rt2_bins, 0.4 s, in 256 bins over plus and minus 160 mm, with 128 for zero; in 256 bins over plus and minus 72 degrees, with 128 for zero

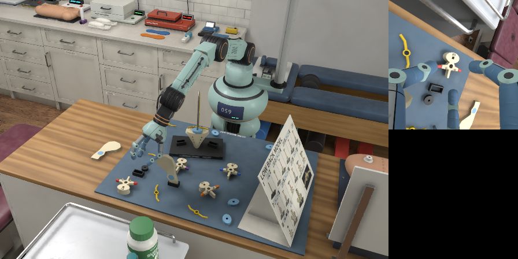R 798 -159 166, 49 -30 -82, -8 -95 30, 54, tips 0 -35 147, 30 17 147, -30 17 147. Base. Camera 1754 386 1054, -78 -27 -57, -35 93 3

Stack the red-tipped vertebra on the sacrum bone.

0 128 128 128 128 128 128 158 128 128 128 128 128 128 128 128 128 126 97 128
